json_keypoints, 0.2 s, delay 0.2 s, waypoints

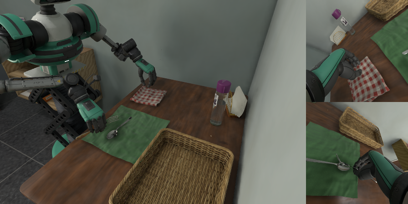R 474 -215 75, 3 8 -100, 96 -29 0, 0, tips 15 41 123, 21 51 125, 4 51 125, -12 50 121, -28 50 109. L 500 139 115, 0 1 -100, -100 1 0, 16, tips 15 -31 124, 21 -63 126, 4 -62 125, -13 -63 122, -27 -65 110. Base. Camera 944 -634 589, -39 74 -55, 89 46 -2
{"right": {"points": [471.0, -224.9, 195.0, 464.7, -212.2, 75.4, 483.9, -217.9, 75.5], "thumb": [15.2, 41.3, 122.8], "index": [21.0, 51.4, 124.7], "middle": [4.1, 50.9, 124.8], "ring": [-12.4, 49.7, 121.4], "little": [-27.5, 50.2, 109.5]}, "left": {"points": [500.0, 138.8, 234.9, 482.2, 139.6, 114.9, 518.2, 139.3, 114.9], "thumb": [14.7, -31.5, 124.4], "index": [20.7, -62.6, 125.5], "middle": [4.2, -62.4, 125.0], "ring": [-12.7, -62.7, 121.5], "little": [-27.3, -64.9, 109.6]}, "base": [0.0, 0.0, 0.000]}

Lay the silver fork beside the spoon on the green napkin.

{"right": {"points": [498.8, -134.3, 189.0, 491.2, -123.3, 69.3, 510.9, -126.8, 69.4], "thumb": [15.1, 45.8, 121.6], "index": [20.6, 49.1, 123.6], "middle": [4.1, 50.3, 124.1], "ring": [-12.4, 49.0, 121.1], "little": [-27.1, 50.5, 109.4]}, "left": {"points": [500.1, 139.0, 234.6, 482.3, 139.7, 114.6, 518.2, 139.4, 114.7], "thumb": [14.6, -31.2, 124.2], "index": [20.7, -61.8, 125.0], "middle": [4.4, -62.8, 125.4], "ring": [-12.6, -62.7, 121.5], "little": [-27.2, -65.0, 109.6]}, "base": [-0.1, 0.7, 0.000]}
